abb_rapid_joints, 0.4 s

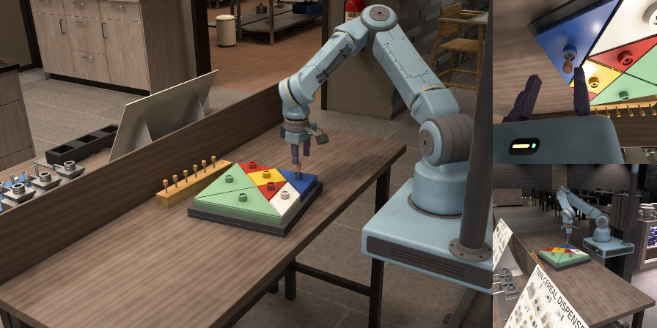R joints 42 57 83 129 134 -77 -78, 435 88 916, 2 0 -100, 1 100 0, 50. Torso joints 502. Base. Camera -274 1289 1530, 54 -74 -41, -82 -57 -4
MoveAbsJ [41.9,57.4,83.3,128.7,133.6,-77.2,-77.6], vmax, fine, tool0;
g_MoveTo 50.3;
Set_torso [501.8];
Set_base [0.0,0.0,0.0];

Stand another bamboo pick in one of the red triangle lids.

MoveAbsJ [36.9,59.7,81.1,113.6,138.5,-83.9,-85.0], vmax, fine, tool0;
Set_base [0.1,0.0,0.0];
